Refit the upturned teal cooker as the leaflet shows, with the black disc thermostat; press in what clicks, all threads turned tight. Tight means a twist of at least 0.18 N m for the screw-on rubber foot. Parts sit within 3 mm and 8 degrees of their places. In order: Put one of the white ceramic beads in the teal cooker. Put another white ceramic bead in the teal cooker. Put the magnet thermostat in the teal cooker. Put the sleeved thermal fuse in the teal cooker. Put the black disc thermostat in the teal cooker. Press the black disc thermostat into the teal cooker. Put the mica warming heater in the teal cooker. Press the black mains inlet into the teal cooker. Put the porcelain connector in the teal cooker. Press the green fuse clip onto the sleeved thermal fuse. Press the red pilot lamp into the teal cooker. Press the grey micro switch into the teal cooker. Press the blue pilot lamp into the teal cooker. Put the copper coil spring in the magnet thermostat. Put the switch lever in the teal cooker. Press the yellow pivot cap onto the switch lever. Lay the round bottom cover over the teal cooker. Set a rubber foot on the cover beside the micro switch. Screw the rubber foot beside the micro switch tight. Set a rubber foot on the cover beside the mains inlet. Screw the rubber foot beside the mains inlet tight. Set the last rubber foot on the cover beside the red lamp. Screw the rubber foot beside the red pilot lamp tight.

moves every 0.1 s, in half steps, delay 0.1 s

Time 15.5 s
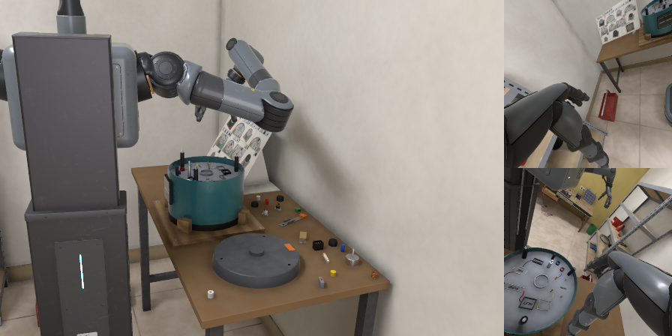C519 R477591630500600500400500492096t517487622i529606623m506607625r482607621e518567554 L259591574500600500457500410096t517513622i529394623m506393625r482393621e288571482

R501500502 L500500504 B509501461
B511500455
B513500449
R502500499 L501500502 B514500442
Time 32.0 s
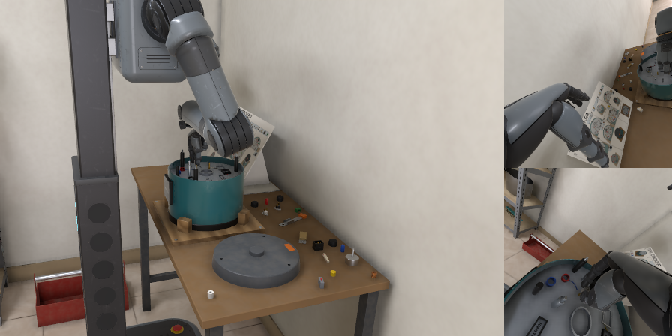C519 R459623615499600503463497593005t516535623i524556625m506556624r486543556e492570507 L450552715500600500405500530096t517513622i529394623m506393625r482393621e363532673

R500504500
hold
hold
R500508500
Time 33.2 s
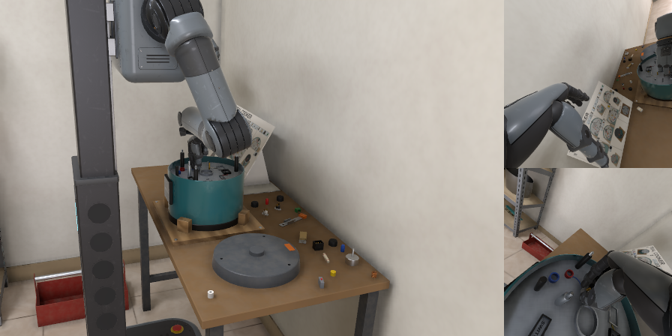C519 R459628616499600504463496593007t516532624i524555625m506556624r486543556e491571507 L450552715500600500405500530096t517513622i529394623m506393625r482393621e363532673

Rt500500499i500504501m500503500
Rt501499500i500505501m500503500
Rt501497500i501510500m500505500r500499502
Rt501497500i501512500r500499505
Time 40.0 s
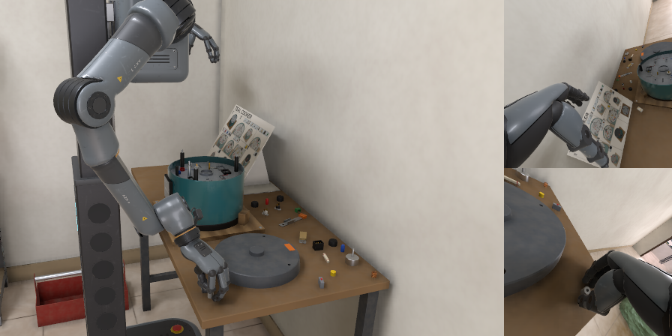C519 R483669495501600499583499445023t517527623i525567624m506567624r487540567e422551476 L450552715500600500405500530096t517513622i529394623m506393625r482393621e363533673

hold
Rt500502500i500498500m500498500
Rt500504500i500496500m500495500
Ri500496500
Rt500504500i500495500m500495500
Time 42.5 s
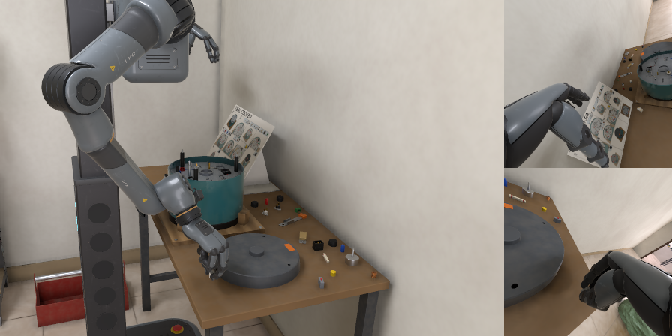C519 R483654499501600499585499447005t517534624i524555624m506556625r487542557e418543472 L450552715500600500405500530096t517513622i529394623m506393625r482393621e363532673

R512446585500488500500
R512452588500488500500
R513456589500488500500e504524514
R514458591500486500500
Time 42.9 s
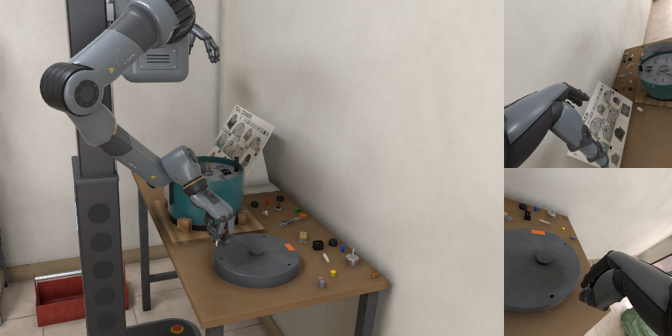C519 R487641521501600499590499456005t517534624i524555624m506556625r487542557e417545475 L450552715500600500405500530096t517513622i529394623m506393625r482393621e363532673

R515462593500486500500
R512464592500486500500
R512464592503484501500e513542532
R510464593503484501500t500516495r500501500e517544534
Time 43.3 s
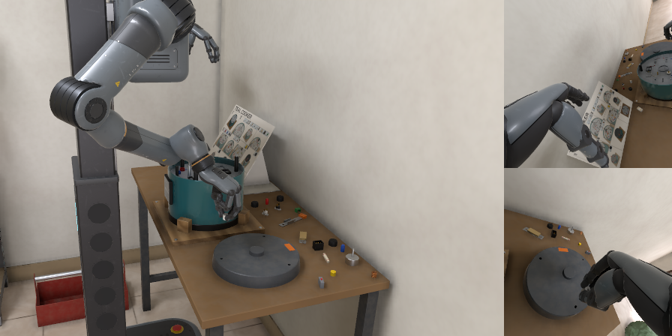C519 R490633541500600500594500466005t517534624i524555624m506556625r487542557e419554481 L450552715500600500405500530096t517513622i529394623m506393625r482393621e363533673

R510466593500484500500e518546543
R510466596500484500500e518548550
R510468596500484500500e520546554
R507468596500484500500e523544557
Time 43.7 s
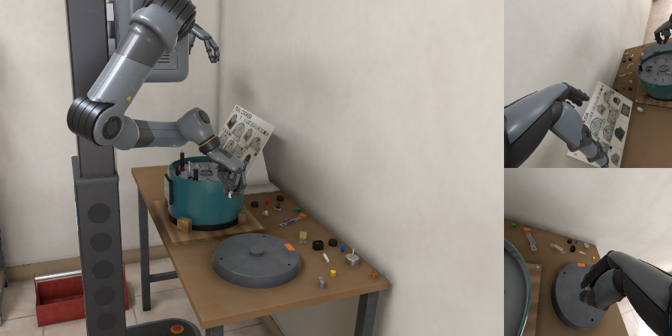C519 R492626562500600499597500477005t517534624i524555624m506556625r486543557e423565492 L450552715500600500405500530096t517513622i529394623m506393625r482393621e363532673

R505468597502482499500
R504468595502480499500
R502468594500480500500e545538554
R499468594501478502500e578542543
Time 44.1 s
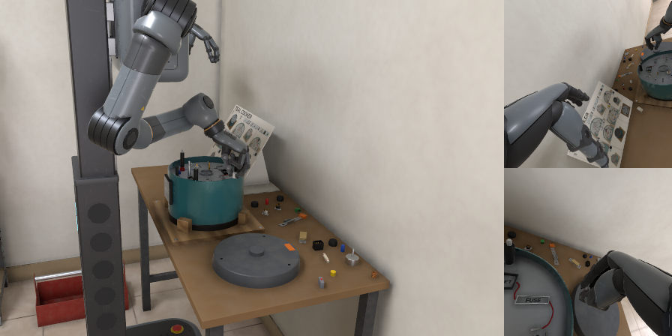C519 R493620581500600500599500489005t517534624i524555624m506556625r486543557e427571502 L450552715500600500405500530096t517513622i529394623m506393625r482393621e363532673

R494470594501476502500e582536542
R489470590500474500500e556526554
R481470589500470500500e533516555
R471476583500466500500
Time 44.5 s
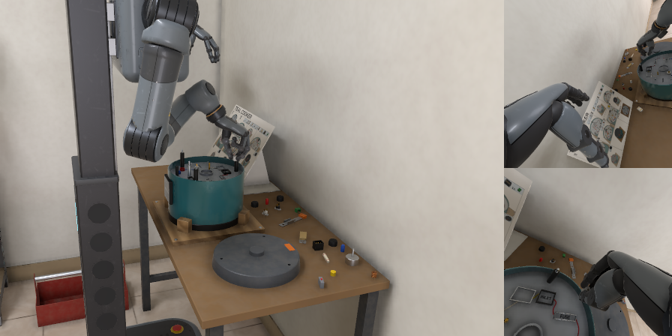C519 R492614602500600500600500508005t517534624i524555624m506556625r486543557e442579513 L450552715500600500405500530096t517513622i529394623m506393625r482393621e363532673

R464486569500464500500
R459496551501466502500
R451510534503466501500
R448520522503464501500
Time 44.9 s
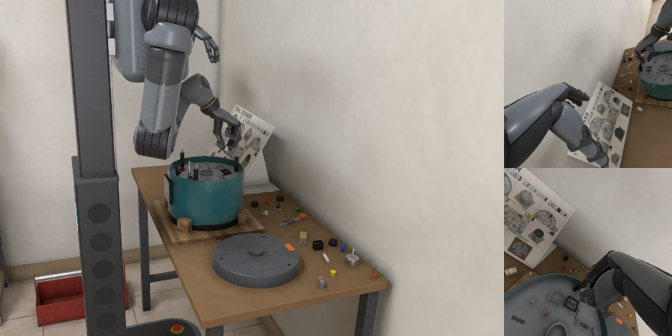C519 R482612617500600500593500538005t517534624i524555624m506556625r486543557e447580521 L450552715500600500405500530096t517513622i529394623m506393625r482393621e363532673

R447530510501468502500t500516495m500489494
R450536504500472500500
R463538502500480500500
R478536500500486500500
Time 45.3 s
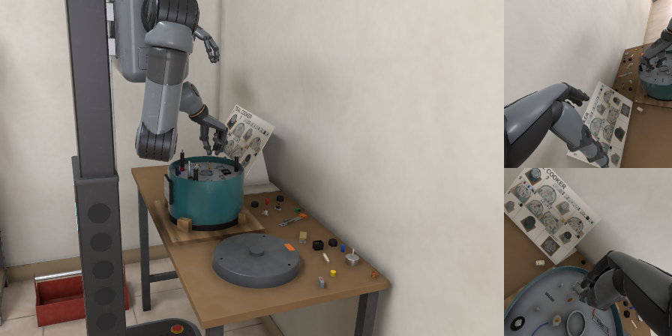C519 R471619619500600500583500556005t517534624i524554624m506556625r486543557e448580516 L450552715500600500405500530096t517513622i529394623m506393625r482393621e363532673

R490522499
hold
R500500500501500502500
hold
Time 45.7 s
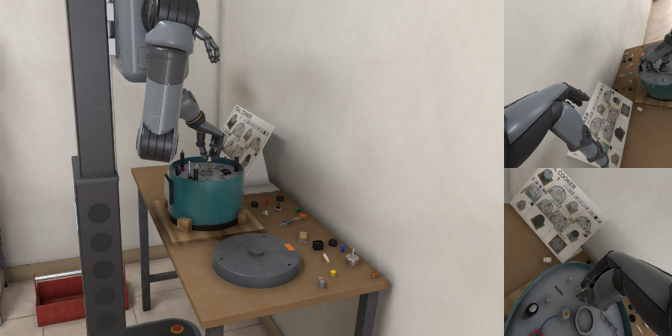C519 R470622619500600500581500559005t517534624i524554624m506556625r486543557e449580515 L450552715500600500405500530096t517513622i529394623m506393625r482393621e363532673

hold
R499502498
R499504498
R500506500e507502500
R500506500e508502502
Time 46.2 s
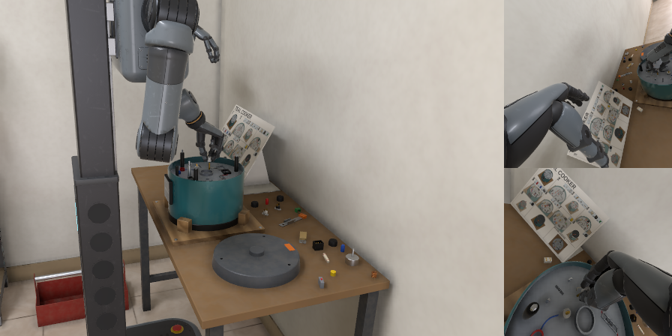C519 R470622619499600500581500559005t517534624i524554624m506556625r486543557e449580515 L450552715500600500405500530096t517513622i529394623m506393625r482393621e363532673

R500506500499500498500
R500506500
R500504500
R500504500
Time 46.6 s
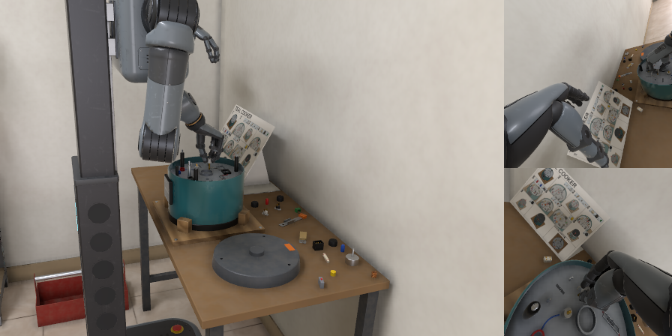C519 R470624619500600500581500559005t517534624i524554624m506556625r486543557e450580515 L450552715500600500405500530096t517513622i529394623m506393625r482393621e363532673

hold
hold
hold
R500508500
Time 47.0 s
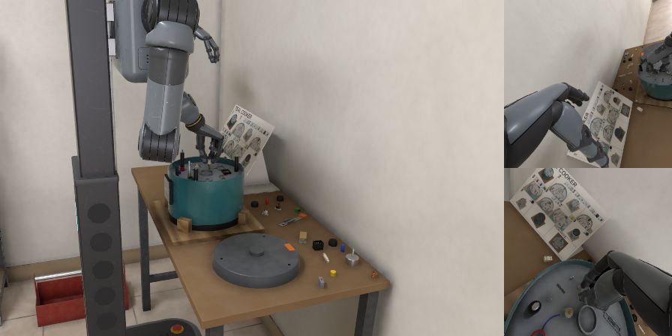C519 R470624619500600500581500559005t517534624i524554624m506556625r486543557e450580515 L450552715500600500405500530096t517513622i529394623m506393625r482393621e363532673

R500516500
R500520500
R502520499
R502512499
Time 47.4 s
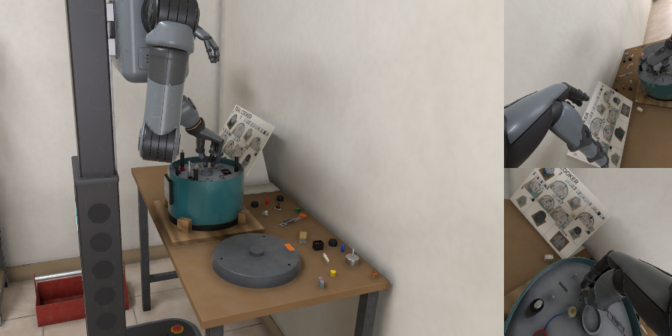C519 R470628619500600500581500559005t517534624i524554624m506556625r486543557e450580515 L450552715500600500405500530096t517513622i529394623m506393625r482393621e363532673

R500506500t500512496i500496498m500492496
Rt500504499i500499500m500497499
Rt500499500i500501500m500501500
R500500500t500499500i500501500m500501500
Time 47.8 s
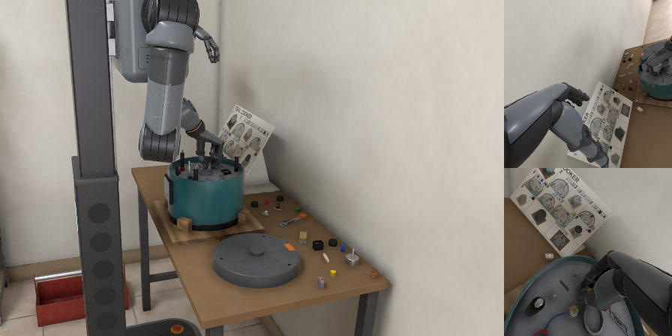C519 R470629619500600500581500559007t517533624i524555625m506557625r486543557e450580515 L450552715500600500405500530096t517513622i529394623m506393625r482393621e363532673

Rt500498500i500502500m500502500
Rt500498500i500503500
Rt500495499i501507500m500506499r500499502
Rt500497499r500499505
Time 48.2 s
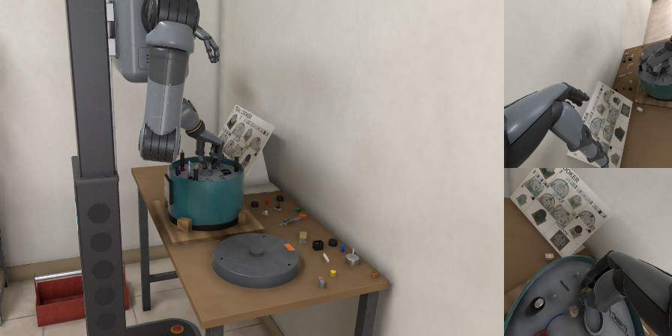C519 R470629619500600500581500559013t516530624i525559624m506560625r486543557e450580515 L450552715500600500405500530096t517513622i529394623m506393625r482393621e363532673

Rt501500500r500498506
Rt500501500r500498506
R500498500i500501500r500499505
R500486500t500501500
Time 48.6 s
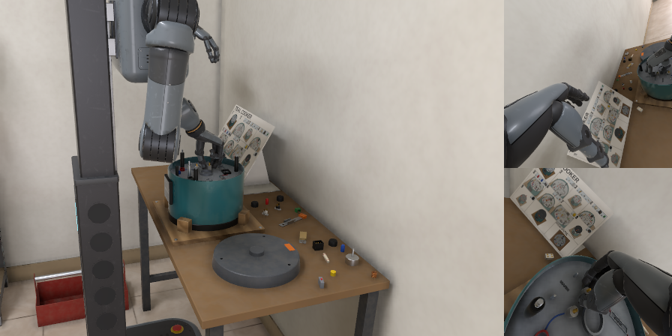C519 R470629619500600500581500559018t517529623i525563624m506564624r487540565e450580515 L450552715500600500405500530096t517513622i529394623m506393625r482393621e363532673

R499472498r500500502
R499464498
R500464500
R500478500501500502500
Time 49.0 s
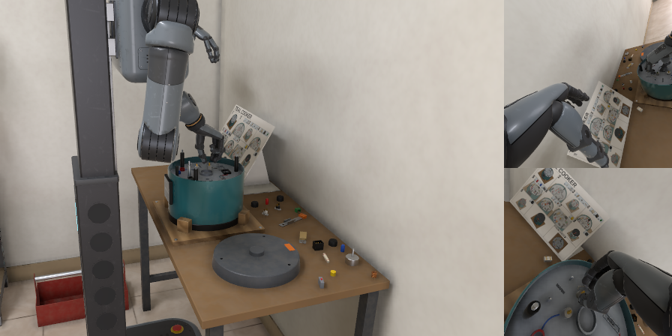C519 R470623619500600500581500559018t517530624i525564624m506564624r487540566e449580515 L450552715500600500405500530096t517513622i529394623m506393625r482393621e363532673

R500494500
hold
hold
R507484493500502500500t500497500i500503500m500503500
R517466486500504500500t500491500i501509500m500509500
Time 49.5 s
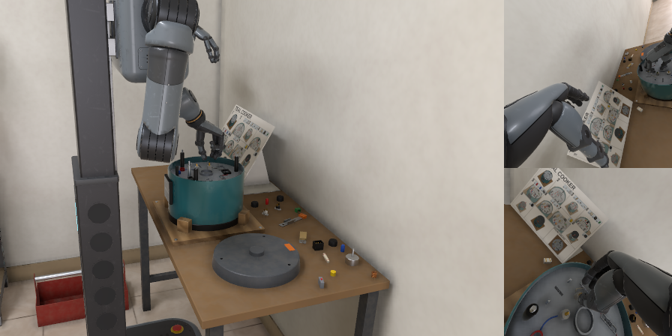C519 R470621619499600500581500559018t517530624i525564624m506564624r487540567e449580515 L450552715500600500405500530096t517513622i529394623m506393625r482393621e363532673

R536456474500508500500t500487500i501513500m500513500e507498488
R553458461500512500500e511498481
R568472451498516501500e510496472
R579488446498518501500
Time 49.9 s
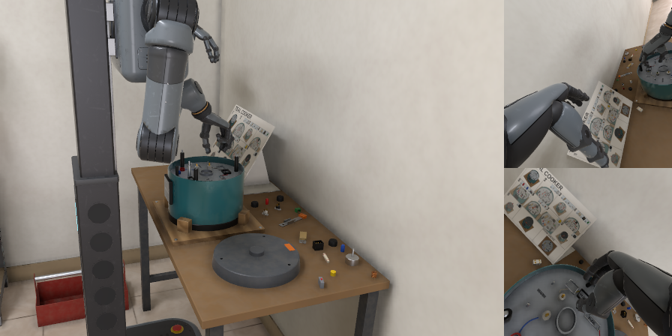C519 R477613614499600501584500554041t517518624i526576624m506576624r487540567e450580512 L450552715500600500405500530096t517513622i529394623m506393625r482393621e363532673

R581502445500518500500
R580510443499518498500
R578514444499518498500
R579516446500518500500
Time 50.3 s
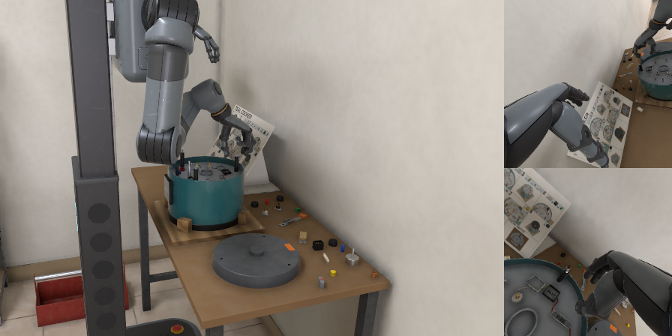C519 R495612601499600500591501542045t517516624i526577624m506578624r487540567e452578505 L450552715500600500405500530096t517513622i529394623m506393625r482393621e363532673

R581518445500520500500e516492473
R579518446500518500500
R580520443499518498500
R578524444499518498500
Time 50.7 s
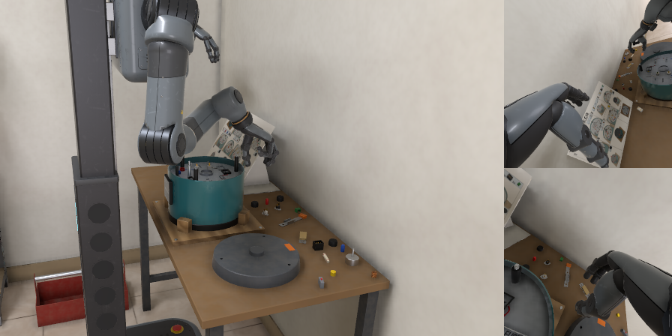C519 R515617587499600500596501527045t517516624i526577624m506578624r487540567e455576499 L450552715500600500405500530096t517513622i529394623m506393625r482393621e363532673

R577524446500518500500
R578524447500518500500
R579528446499518498500e522496490
R577530446499518498500e526496493
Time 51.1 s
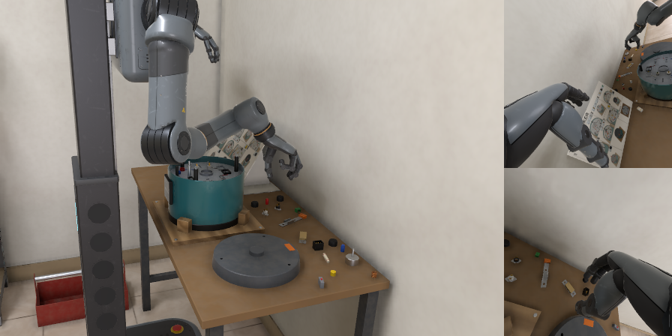C519 R532622575499600500599501514045t517516624i526577624m506578624r487540567e459575497 L450552715500600500405500530096t517513622i529394623m506393625r482393621e363532673

R578530444502518499500e524498496
R577532446500518500500e524500501
R576534448499518498500e529500505
R574536449499516498500
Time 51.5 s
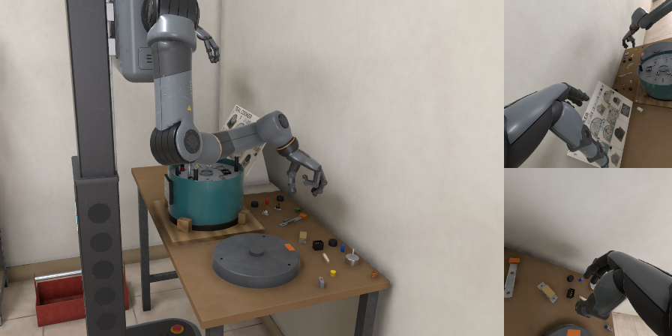C519 R549630562499600500600501500045t517516624i526577624m506578624r487540567e465575497 L450552715500600500405500530096t517513622i529394623m506393625r482393621e363532673

R574540449500516500500
R572542449502516499500
R570546450501516497500
R568548454499516498500
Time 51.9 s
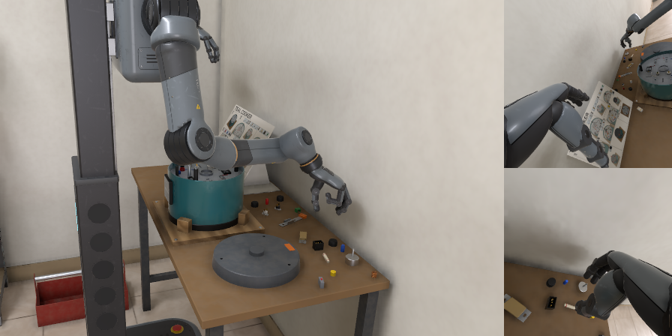C519 R563638552499600501599501489045t517516624i526577624m506578624r487540567e471575498 L450552715500600500405500530096t517513622i529394623m506393625r482393621e363532673

R561550458499514498500
R551550465499512498500
R536544474500508500500
R521534484500504500500
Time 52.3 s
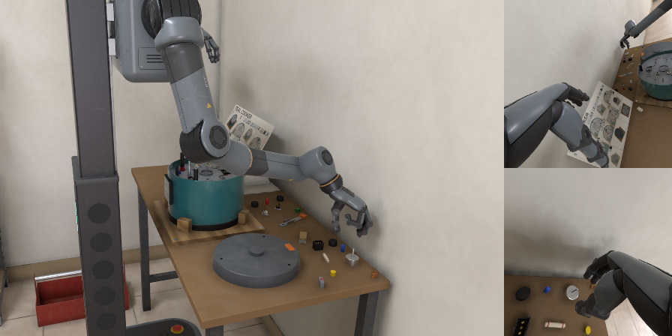C519 R577650542499600500597501478045t517516624i526577624m506578624r487540567e480575505 L450552715500600500405500530096t517513622i529394623m506393625r482393621e363532673

R509518492
R502504499
hold
hold
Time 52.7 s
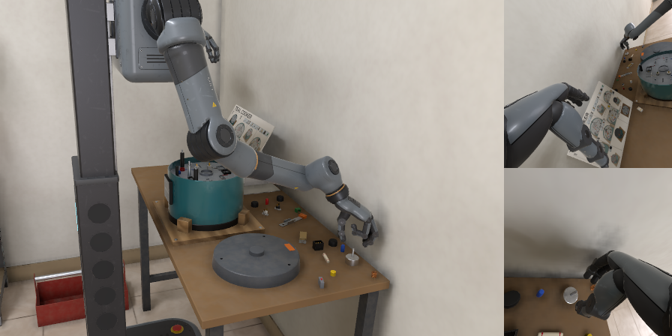C519 R579654541500600500597501477045t517516624i526577624m506578624r487540567e481575507 L450552715500600500405500530096t517513622i529394623m506393625r482393621e363532673

R500518504
R503536508500502500500e514500517
R503544512
R504546509
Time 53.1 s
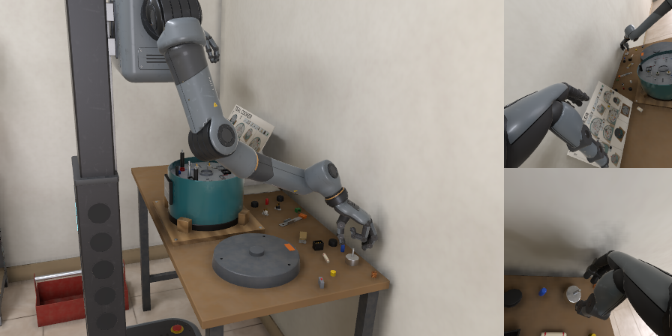C519 R579659542500600500597501476045t517516624i526577624m506578624r487540567e484575510 L450552715500600500405500530096t517513622i529394623m506393625r482393621e363532673

R502542506
R501534502501500497500
R502520499
R499512498500500500500
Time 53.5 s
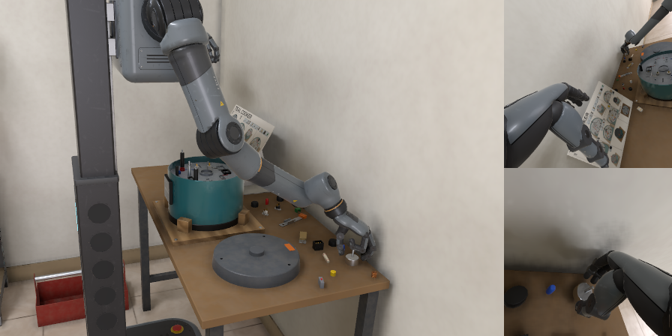C519 R579668543500600500597500476045t517516624i526577624m506578624r487540567e486575515 L450552715500600500405500530096t517513622i529394623m506393625r482393621e363532673

R500504500
hold
hold
Rt500506500i500496500m500495500
hold
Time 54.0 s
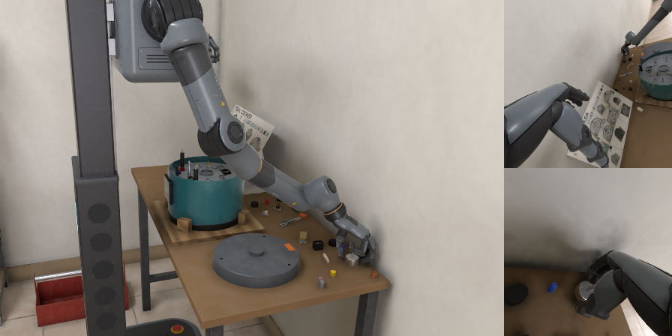C519 R579669543500600500597500476044t517516624i526577624m506578624r487540567e486575516 L450552715500600500405500530096t517513622i529394623m506393625r482393621e363532673

Rt500505500i500496500m500495500
Rt500504500i500496500m500495500
Rt500504500i500496500m500495500
Rt500499500i500496500m500501500
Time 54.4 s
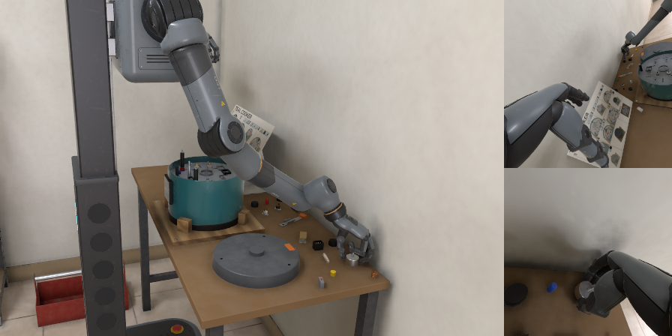C519 R579669543500600500597500476033t517522624i526572624m506572625r487540567e486575516 L450552715500600500405500530096t517513622i529394623m506393625r482393621e363532673

Ri500496500m500501500
Rt501508499i500498500m500496499r500500499
Rt501516497i500496499m500492498r500500497
Rt501513497i500497499m500494498
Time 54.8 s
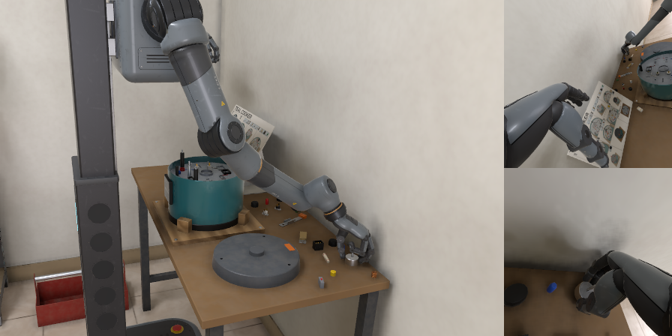C519 R579668543500600500597500476031t517522624i526570625m506571625r487540566e486575516 L450552715500600500405500530096t517513622i529394623m506393625r482393621e363532673

Rt501513497i500495499m500494498r500500497
Rt501513497m500493498r500500497
Rr500500497
Rr500500497
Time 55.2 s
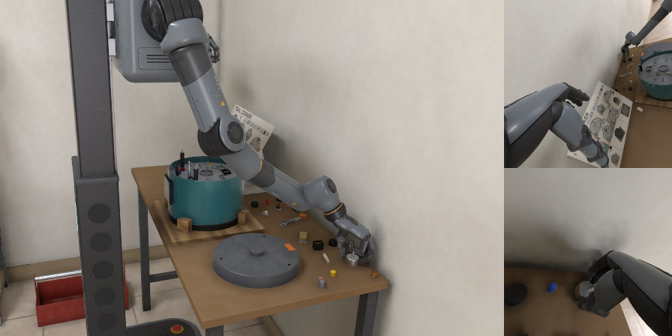C519 R579669543500600500597500476030t517524623i526570625m506571625r487540562e486575516 L450552715500600500405500530096t517513622i529394623m506393625r482393621e363532673

Rr500500497
R500488500
R498468501i500494499r500501498
R495444508500496500500
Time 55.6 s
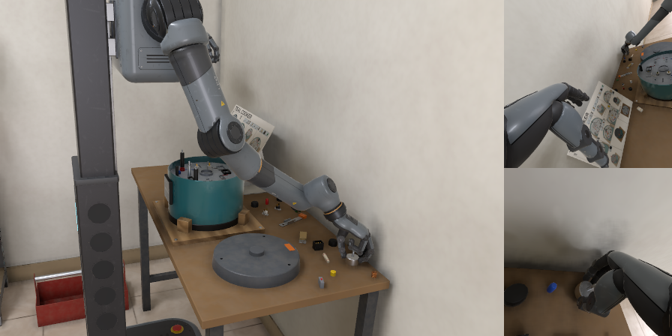C519 R579668543500600500597500476030t517524623i526570625m506571625r487540559e486575515 L450552715500600500405500530096t517513622i529394623m506393625r482393621e363532673

R489424517500490500500
R483418533500482500500t501514497m500492498r500501499
R473422551500472500500t501516496i499493498m500491497e488492460
R468430561500466500500t501518496i499492498m500490497r500501499
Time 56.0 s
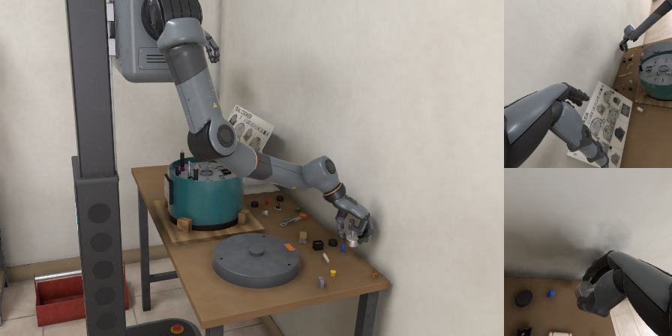C519 R577652547501600500599499483030t517524623i526570625m506571625r487542557e481575507 L450552715500600500405500530096t517513622i529394623m506393625r482393621e363532673

R466442562499464503500t502519495
R465450561499464503500
R464452562500464500500i499492498
R462456558500464500500
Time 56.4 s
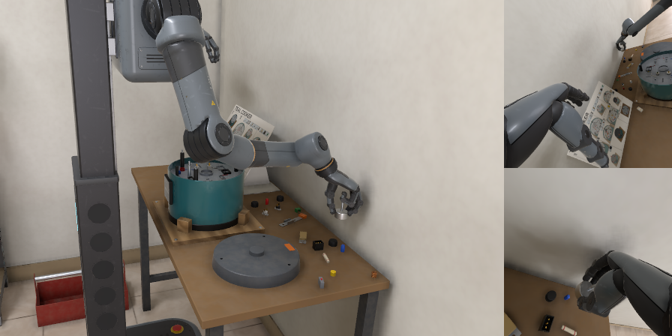C519 R570637562500600500599500513030t517524623i526570624m506571625r486543556e480573500 L450552715500600500405500530096t517513622i529394623m506393625r482393621e363532673

R460460557501464502500
R459462555501464502500e517486482
R454464554500464500500e517486482
R452466550500464500500
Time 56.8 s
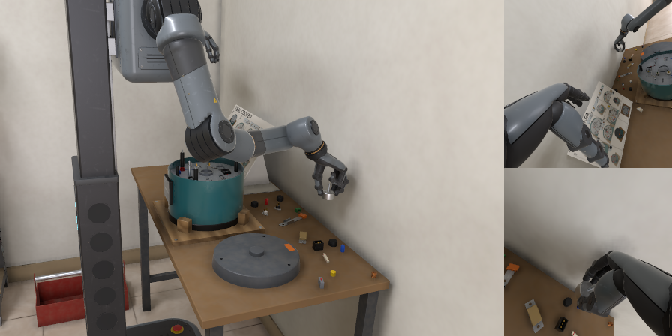C519 R562629574500600500593500537030t517524623i526570624m506571625r486543556e482571497 L450552715500600500405500530096t517513622i529394623m506393625r482393621e363532673

R451468549500464500500
R448470545501464502500
R446472542501464502500
R442472540500464500500
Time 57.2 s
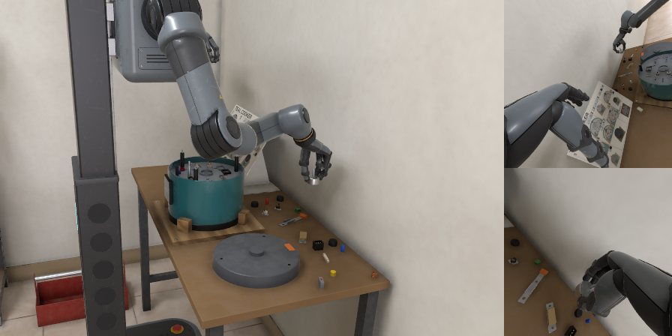C519 R549621586500600500577500564030t517524623i526570624m506571625r486543556e486568494 L450552715500600500405500530096t517513622i529394623m506393625r482393621e363532673

R438474537500464500500
R434476534501464502500
R431476530501464502500
R429478530500464500500
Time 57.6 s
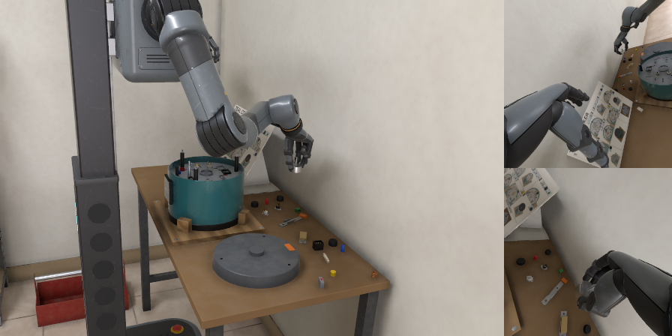C519 R536615595500600501556499583030t517524623i526570624m506571625r486543556e489565492 L450552715500600500405500530096t517513622i529394623m506393625r482393621e363532673

R426480526500464500500
R423482521499464503500
R419482519499464503500
R418484517500464500500
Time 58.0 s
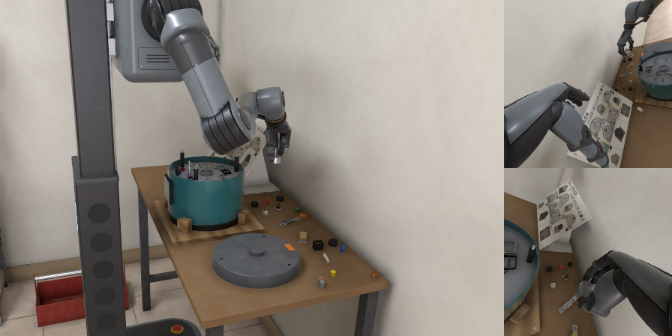C519 R521611600500600501534499594030t517524623i526570624m506571625r486543556e491564491 L450552715500600500405500530096t517513622i529394623m506393625r482393621e363532673

R414486515500464500500
R412488514500464500500
R409490514501464502500
R407492510499464503500
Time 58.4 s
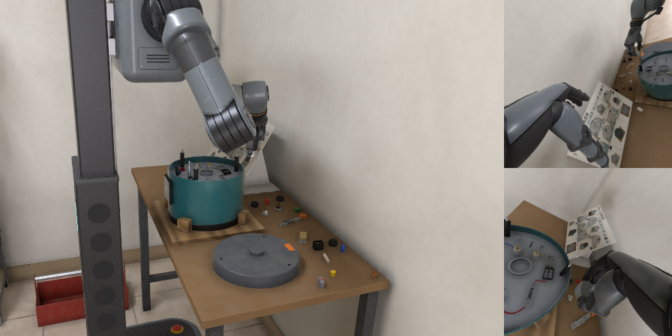C519 R502608604500600501507499600030t517524623i526570624m506571625r486543556e493563492 L450552715500600500405500530096t517513622i529394623m506393625r482393621e363532673

R406496509498464501500
R407506508500464500500
R407520508500464500500
R421538506501470502500
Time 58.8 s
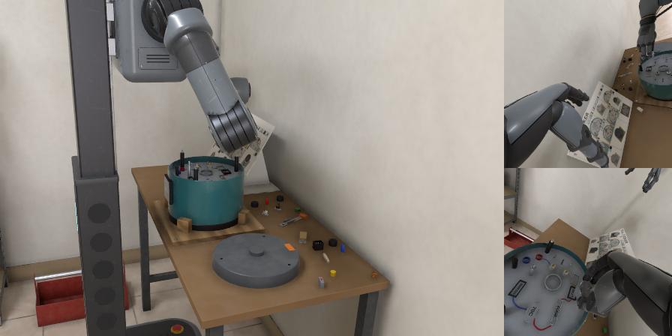C519 R479608607500600501476499597030t517524623i526570624m506571625r486543556e494565496 L450552715500600500405500530096t517513622i529394623m506393625r482393621e363532673

R447560503501480502500
R472566501501490502500
R493554500
R500536500500500500500
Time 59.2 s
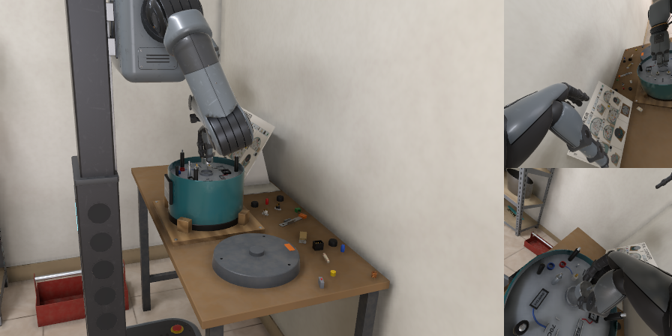C519 R468620608499600501464499593030t517524623i526570624m506571625r486543556e491568498 L450552715500600500405500530096t517513622i529394623m506393625r482393621e363532673

R500516500
hold
hold
hold
